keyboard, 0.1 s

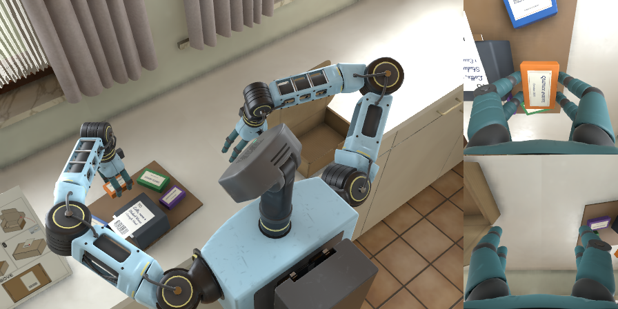R -1 918 829, -15 97 21, -82 0 -57, 112, tips 19 -67 131, 19 66 131, -19 66 131, -19 -66 131. L -402 1019 774, 0 100 0, -68 0 73, 46, tips 19 29 131, 19 -33 131, -19 -33 131, -19 30 131. Base. Camera 1119, -4 76 65, 100 5 0

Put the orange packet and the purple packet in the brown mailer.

L> d1 r12 x15
